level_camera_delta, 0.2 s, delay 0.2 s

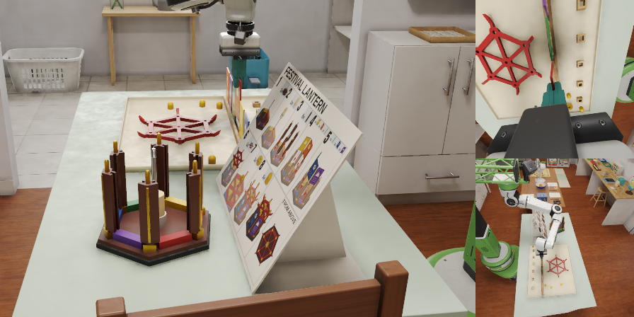R 12 411 1461, 0 100 1, 98 0 18, 3. Base. Camera 557, 1 39 92, 100 -2 0

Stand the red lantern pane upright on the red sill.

R498408489500469499497 B500500500
